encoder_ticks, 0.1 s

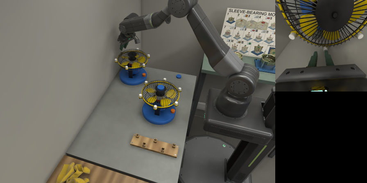R joints 15 57 56 -4 44 11, 748 -270 176, 37 -16 -91, 41 91 1, 24. Torso joints 482. Base. Camera 287 779 862, 24 -68 -69, -95 -31 -2
2224,2693,2685,2001,2545,2173,24,482,0,0,2048

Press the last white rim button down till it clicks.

2222,2700,2679,1994,2553,2177,25,481,0,0,2048
